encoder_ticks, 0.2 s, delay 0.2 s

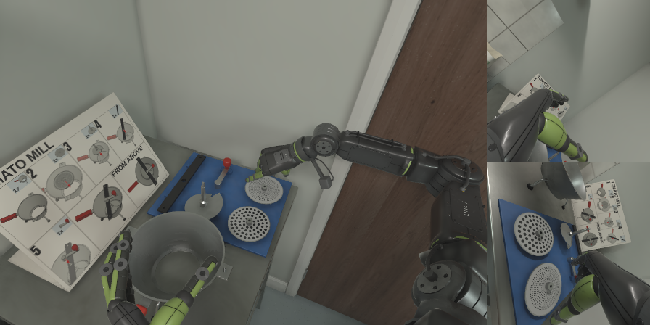R joints 28 87 -27 103 91 -47 -43, 481 -456 86, 32 -29 -90, 68 74 0, 72, tips 15 -12 123, 15 106 124, 6 44 74, -10 40 66, -21 39 60. L joints 50 25 -38 144 10 -70 133, 416 -1 362, 35 -93 12, -93 -36 -10, 96, tips 15 12 123, 21 -106 124, 4 -106 125, -13 -107 122, -28 -104 102. Torso joints 429. Camera 239 135 727, 35 -64 -68, -84 -54 7
2361,3039,1744,3220,3079,1508,1559,72,15,-12,123,15,106,124,6,44,74,-10,40,66,-21,39,60,2616,2336,1621,3686,2160,1256,3560,96,15,12,123,21,-106,124,4,-106,125,-13,-107,122,-28,-104,102,429

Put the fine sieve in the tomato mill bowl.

2385,3030,1719,3199,3136,1476,1543,72,15,-12,123,15,106,124,6,43,75,-10,40,66,-21,39,60,2616,2336,1621,3686,2161,1256,3560,96,15,12,123,21,-106,124,4,-106,125,-13,-107,122,-28,-104,102,429
